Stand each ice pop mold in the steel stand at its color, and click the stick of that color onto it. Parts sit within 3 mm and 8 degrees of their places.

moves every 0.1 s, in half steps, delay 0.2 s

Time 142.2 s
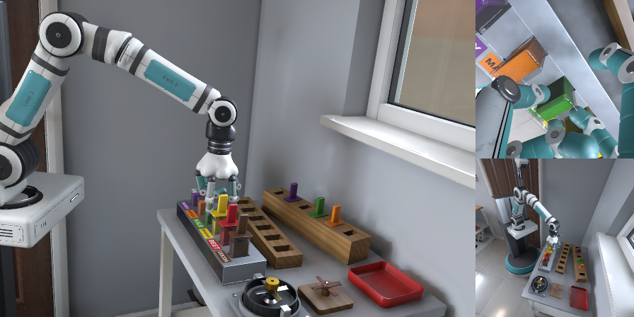C517 R491615512497600496540497408034t500477646i562480647m515521648r485521647l520507593e398514515

hold
Rm500500499r499500499
Rm500500499
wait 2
R498482498
R498464498
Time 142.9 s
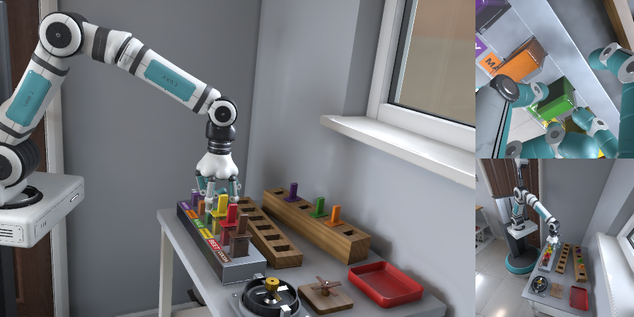C517 R491615512497600496540497408038t500476647i562480647m516523647r483523646l520507593e398514515

R496434498
R496410498
R498390498
R506396500
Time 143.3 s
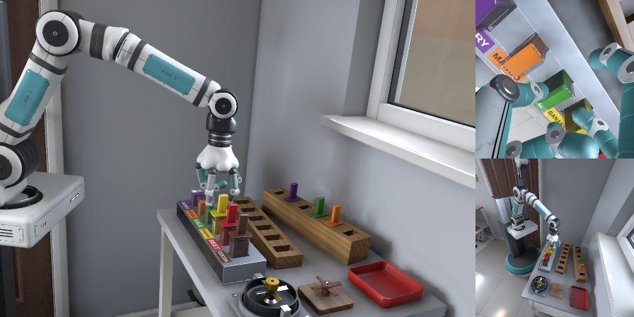C517 R491605512497600496540497408038t500476647i562480647m516523647r483523646l520507593e394512515

R539438511509496493500
R576490524515490485500
R598518528520488480500
R604522529520490476500
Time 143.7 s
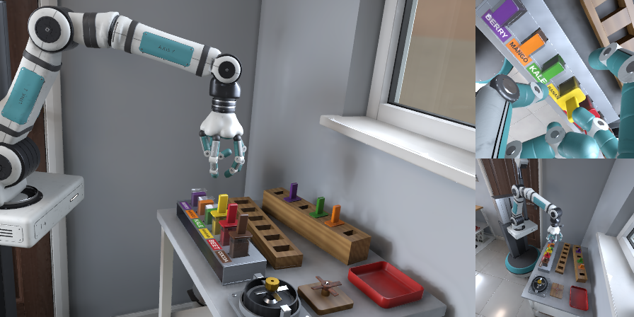C517 R499589515503600501542500409038t500476647i562480647m516523647r483523646l520507593e397513515

R604522527520490474500
R604520525520492474500
R605520521518492471500
R607518519517494469500
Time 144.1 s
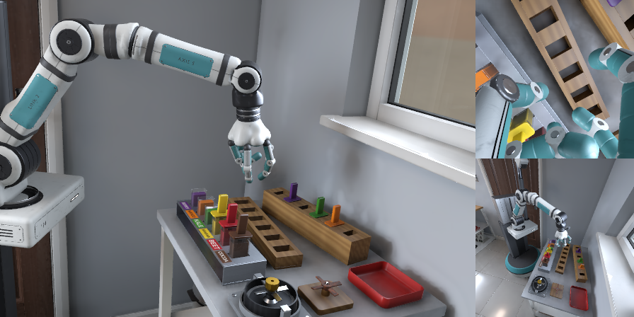C517 R522594521519597516549505413038t500476647i562480647m516523647r483523646l520507593e409520514

R607518515517494469500
R607518511517496469500
R606518505515498467500
R596516502513500469500
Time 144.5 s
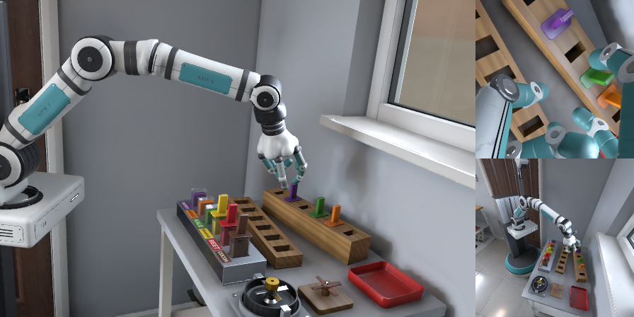C517 R542597525534590526554504416038t500476647i562480647m516523647r483523646l520507593e421530512

R572512500510500475500
R546506498505502482500
R520500498503502490500
R504500498
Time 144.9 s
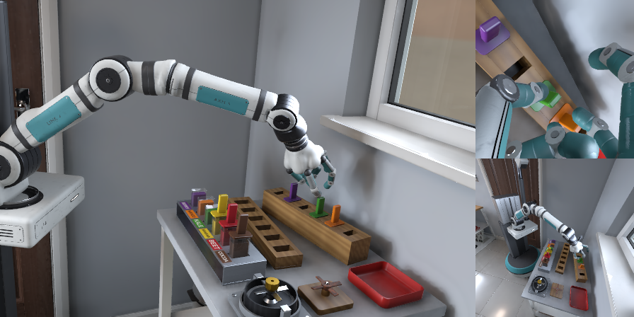C517 R561600526550580534555501416038t500476647i562480647m516523647r483523646l520507593e429538511

hold
hold
R496508498500500498500
R494518498
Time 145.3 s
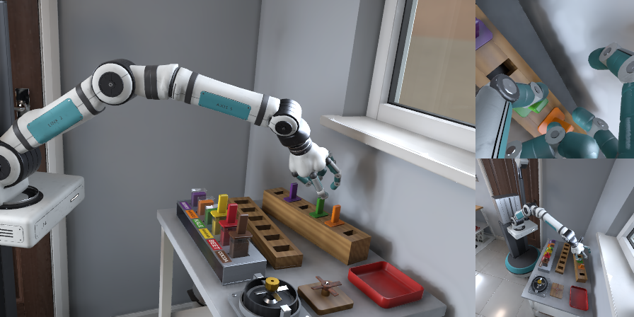C517 R563600526552578534554500416038t500476647i562480647m516523647r483523646l520507593e429538511

R494536498
R496546498
R498546498
R498532498
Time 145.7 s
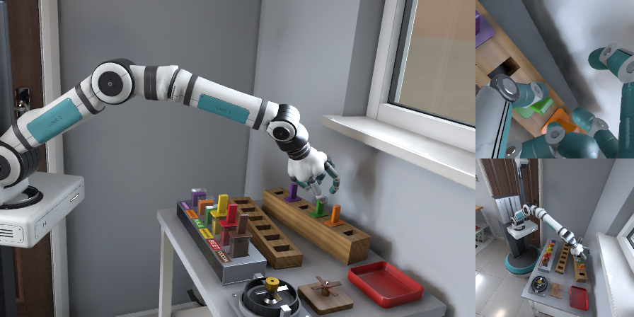C517 R562606526553578534554500416038t500476647i562480647m516523647r483523646l520507593e429539511

R496516498
hold
R498498498
hold
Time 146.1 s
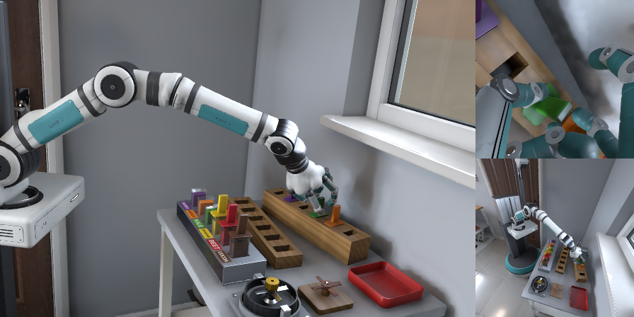C517 R562612526553578534554500416038t500476647i562480647m516523647r483523646l520507593e430539511

hold
hold
Rt500506501m498497501r503497501
hold
Rt500506501
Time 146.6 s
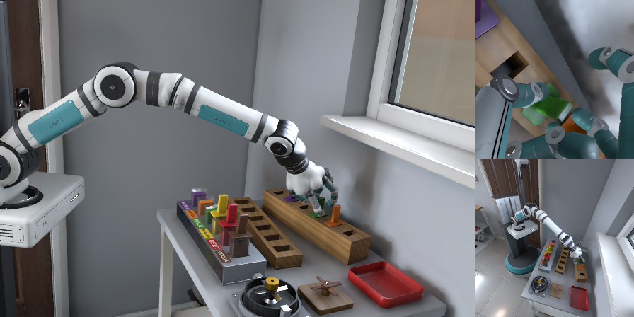C517 R562612526553578534554500416035t500478647i562480647m516522647r484522647l520507593e430540511

Rt500506500m498497500r502497500
Rt500506500m498497500r502496500
Rt500507499m498497500r502496500
Rt500505499m498497500r502497500
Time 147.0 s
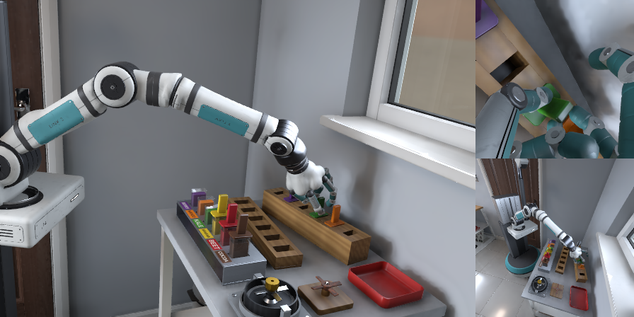C517 R562612526553578534554500416025t500485648i562480647m514519648r486519647l520507593e430540511

Rm498497500r503497500
Rm498497500r503497500
Rm498497500r503497500
Rm498497500r502496500
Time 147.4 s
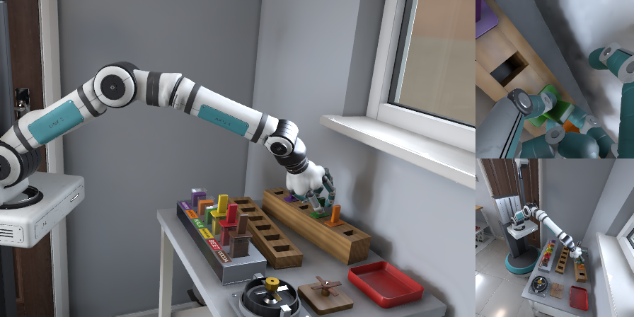C517 R562612526553578534554500416017t500489647i562480647m512516648r489515648l520507593e430540511

Rm497496500r503496499
R498494500t500501500m497496499r503495499
R498482500t500502499m497496499r503495498
R498464498t500503498m496495497r503495498
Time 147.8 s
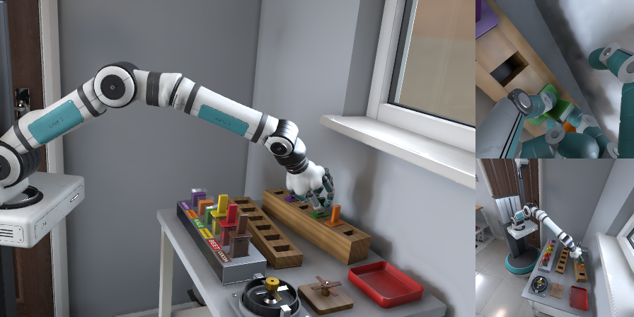C517 R562612526553578534554500416012t500489647i562480647m509513648r491512648l520507593e430540511

R498434498t500505498m495494497r504494497
R496410498t500506497m495493496r505493496
R490394497t500507497m495493496
R476396494t500508496m496493496r505494496
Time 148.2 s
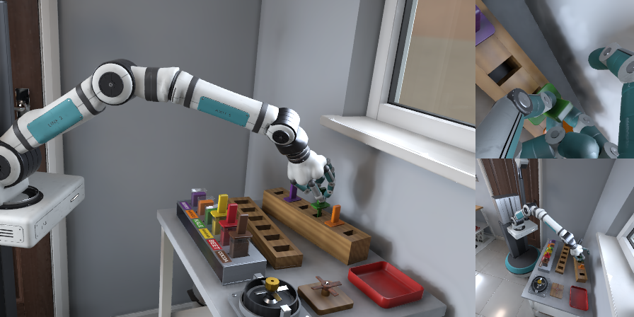C517 R562600526553578534554500416009t500488648i562480647m507511647r492510647l520507593e428537511

R445416487500504502500
R413444483498506502500
R393470479498508502500
R389490479498508504500
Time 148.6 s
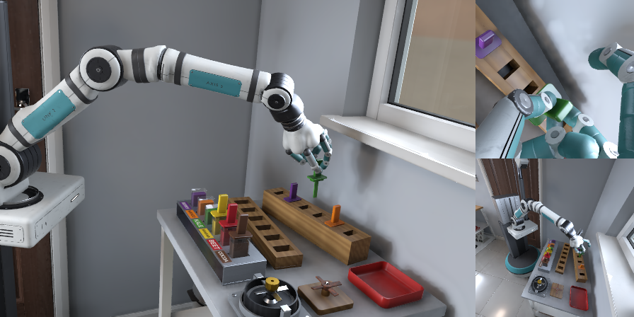C517 R552583524553578532552499415009t500489647i562480647m507510647r492510647l520507593e417526511

R389502479498508504500
R389504479498508504500
R388504477498508504500
R388504477498508506500
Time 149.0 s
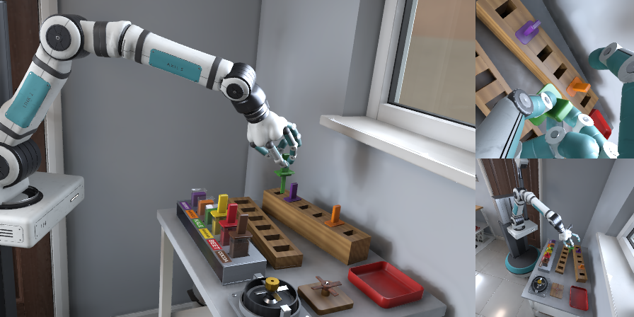C517 R529582519554580527546499411009t500489647i562480647m507510647r492510647l520507593e395512512

R387506479498508506500
R389506479498508506500
R393510479500508504500
R405514480500506504500
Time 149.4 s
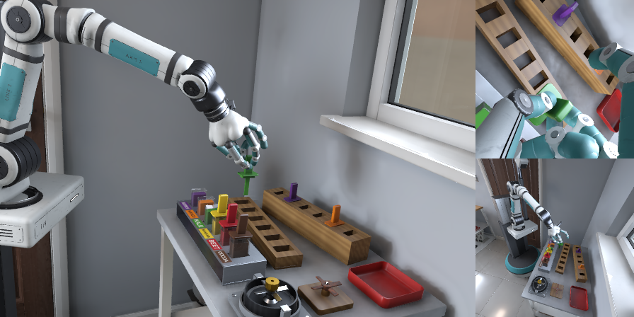C517 R505583515553581523541499409009t500489647i562480647m507510647r492510647l520507593e374506513

R433518486498504504500
R465520491
R488514497
hold
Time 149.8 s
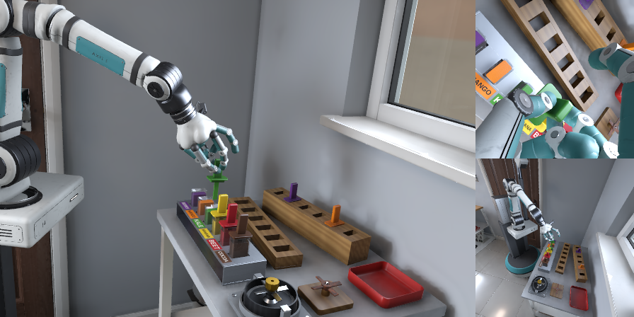C517 R490587512553582520538498407009t500489647i562480647m507510647r492510647l520507593e361505515

hold
R498498498
R498498498502500500500
R500500496506496502500
R500506494508492505500
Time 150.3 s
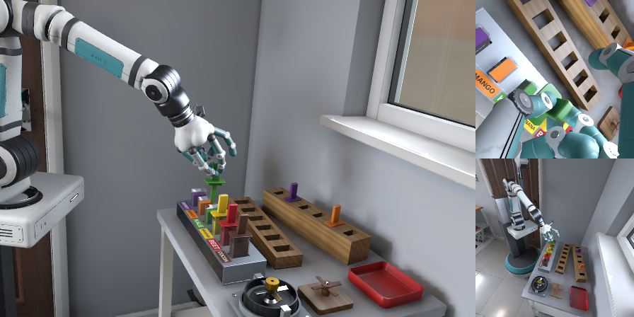C517 R490588512552583520538499407009t500489647i562480647m507510647r492510647l520507593e362505515

R500520494506494504500
R498534496
R498546500
R498552500
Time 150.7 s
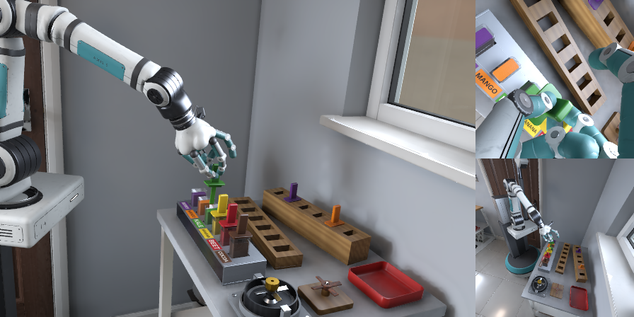C517 R490591511549583526541504409009t500489647i562480647m507510647r493510647l520507593e366505514

R498546500
R498532498
R500518498
R502510500
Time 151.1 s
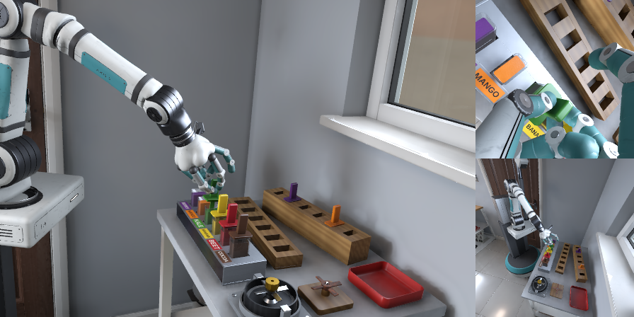C517 R490601511549583526541504409009t500489647i562480647m507510647r493510647l520507593e369506513

R500506500502500496500
R496504498505498492500
R494502496505500490500
R494504498503500490500
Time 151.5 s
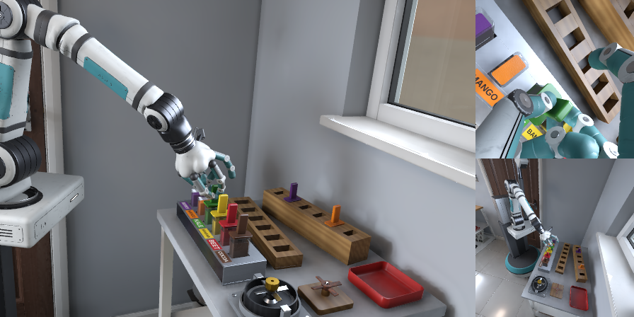C517 R491604512551582526541504409009t500489647i562480647m508510647r493510647l520507593e370506513

R494504498502500494500
hold
R498502498500500500500
hold
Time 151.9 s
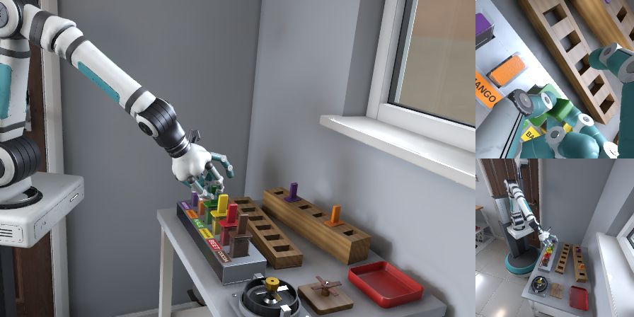C517 R490604511555579528542504409008t500489647i562480647m508510647r493510647l520507593e369505513

Rt500494500i491503500m502503500r498503500
hold
Ri491503500
Rt500494499i491503500m502503500r497503500
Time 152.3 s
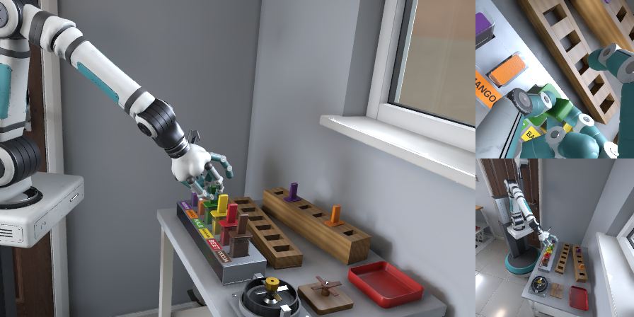C517 R490604511555579528542503409013t500485647i556482647m509512647r492512647l520507593e369505513

Rt500494500i492502500m502503500r497503500
Rt500496500i492502500m502503500r497503500
Rt500499500i493502500m502503500r497503500
Rm502503500r498503500
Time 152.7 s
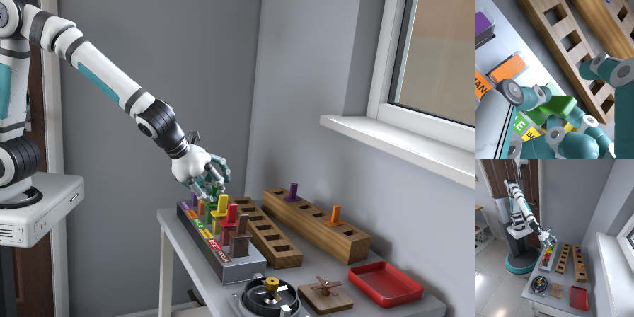C517 R490604511555579528542503409023t500479647i547484647m511515647r489515647l520507593e369505513

hold
Rm501502500
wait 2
R498484500
R498466500
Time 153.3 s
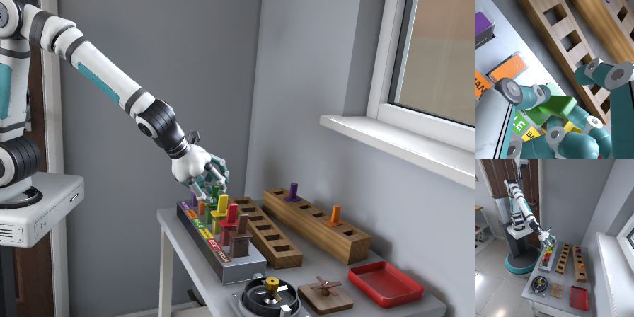C517 R490604511555579528542503409027t500479647i543486647m513518647r487518647l520507593e369505513

R500440500
R508424499
R544438500500498500500
R582470501500496500500
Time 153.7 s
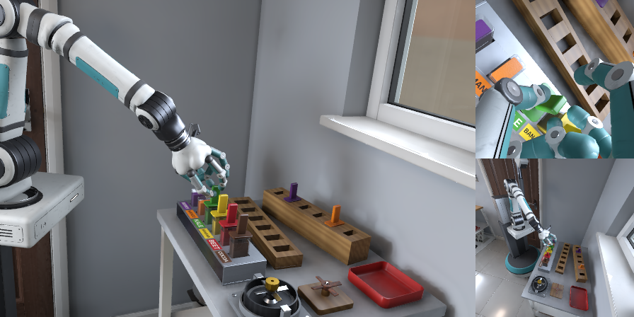C517 R491593511555579528542503409027t500479647i543486647m513518647r487518647l520507593e364505514

R604496501500494500500
R608504501500494498500
R606506503498494498500
R606508503498494496500
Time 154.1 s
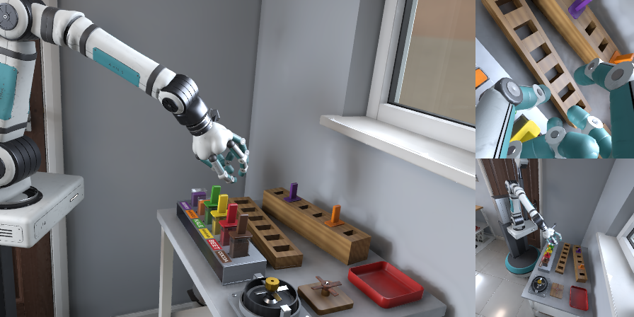C517 R508590512554579530545503411027t500479647i543486647m513518647r487518647l520507593e382508511

R606508503
R606508501500496496500
R604508501500494498500
R604510501500494498500
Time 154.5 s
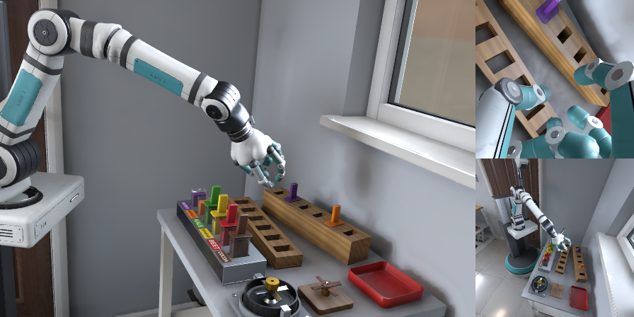C517 R531592513553579531548502412027t500479647i543486647m513518647r487518647l520507593e403516508

R604512503498496496500
R602514502498496496500
R592514502500496498500
R582514501500496498500
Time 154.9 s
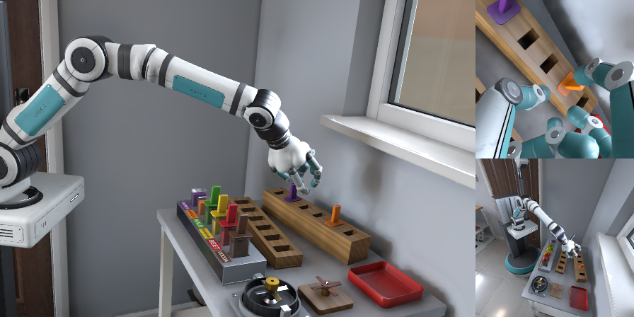C517 R554595513553579532552501414027t500479647i543486647m513518647r487518647l520507593e423532506

R560514501500496496500
R536516499
R514510499
R504504498
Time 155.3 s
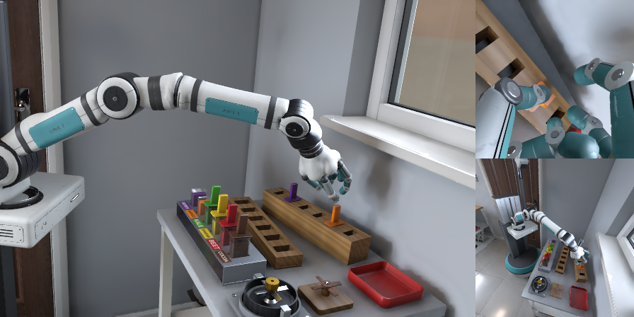C517 R569599514552579534554501416027t500479647i543486647m513518647r487518647l520507593e436549505

hold
hold
R496498498
R496506498
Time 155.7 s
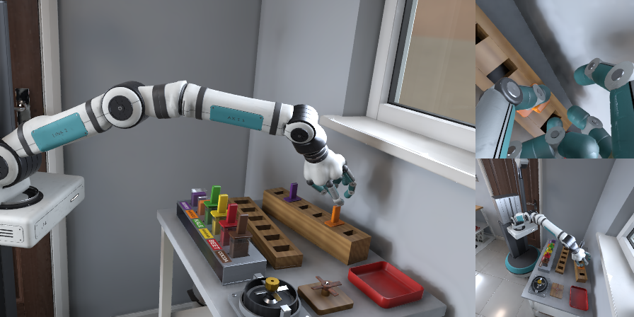C517 R571600514552578534554500416027t500479647i543486647m513518647r487518647l520507593e436550505

R496516498
R498534498
R498546498
R498546498
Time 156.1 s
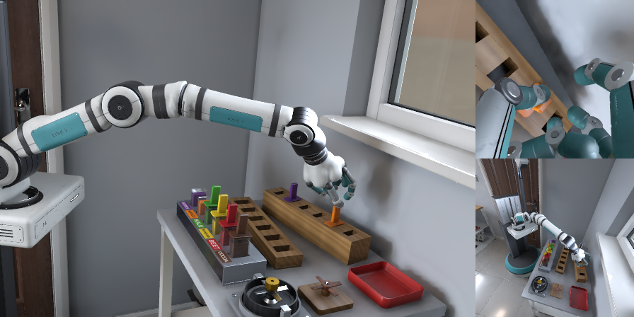C517 R571603514553578534554500416027t500479647i543486647m513518647r487518647l520507593e436550505

R498532500
R496516500
hold
hold
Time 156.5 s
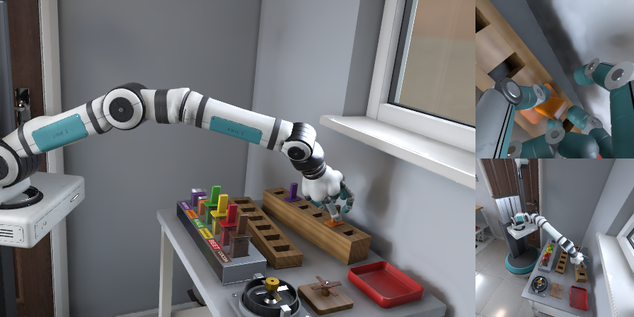C517 R571612514553578534554500416027t500479647i543486647m513518647r487518647l520507593e437551505

hold
Rt500505501m498497500r502497500
hold
Rt500506501m498497500r502497500
Rt500507499m498497500r502497500
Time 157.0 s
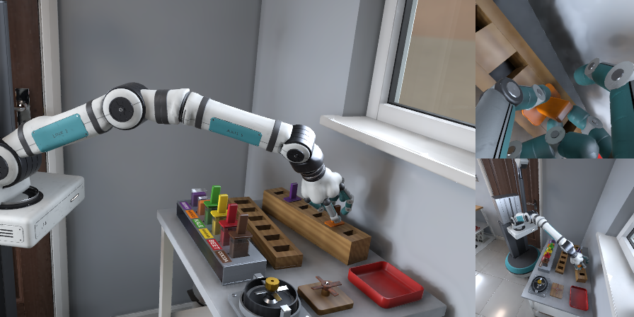C517 R571612514553578534554500416024t500481647i543486647m512517647r488517647l520507593e437551505

Rt500506499m498497500r502497500
Rm498497500r502497500
Rm498497500r502497500
Rt500502499m497496499r502497500
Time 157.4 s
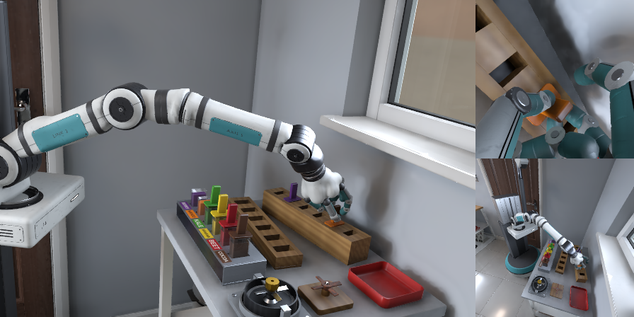C517 R571612514553578534554500416014t500489647i543486647m510514647r490514647l520507593e437551505

Rt500503499m498497500r502497500
Rt500504498m498497500r502496500
Rt500505497m497496499r503495499
Rt500506497m496495498r504494497
